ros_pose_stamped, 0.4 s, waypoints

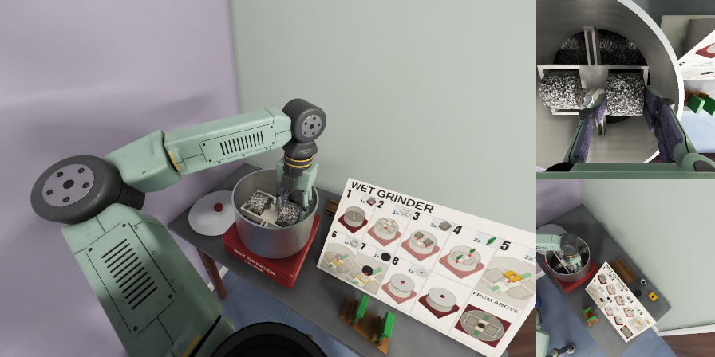R 585 -65 208, -1 0 -100, -51 -86 1, 56. Base. Camera 243 0 581, 78 0 -62, 1 -100 0
pose: {position: {x: 0.5847, y: -0.0653, z: 0.2079}, orientation: {x: 0.964, y: -0.266, z: -0.004, w: 0.003}}
gripper: {position: 0.0555}
base: {forward: 0.0000, left: 0.0000, turn_left: 0.000}

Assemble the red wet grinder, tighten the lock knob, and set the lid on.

pose: {position: {x: 0.5840, y: -0.0653, z: 0.2000}, orientation: {x: 0.964, y: -0.266, z: -0.004, w: 0.003}}
gripper: {position: 0.0460}
